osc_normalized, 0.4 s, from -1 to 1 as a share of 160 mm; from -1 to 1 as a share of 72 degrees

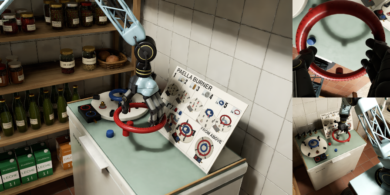R 693 -52 1008, -2 1 -100, 43 -90 -1, 127, tips 0 -75 178, 30 68 179, 0 75 178, -30 68 179. Base. Camera 120 -906 1623, 51 73 -46, 83 -55 5

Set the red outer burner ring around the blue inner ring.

[0.132, 0.528, 0.000, -0.007, -0.004, -0.101, -0.97, 0.000, 0.000, 0.000, 0.000, 0.000, 0.000, 0.000, 0.000, 0.000, 0.000, 0.000, 0.000, 0.000, 0.000, 0.000]
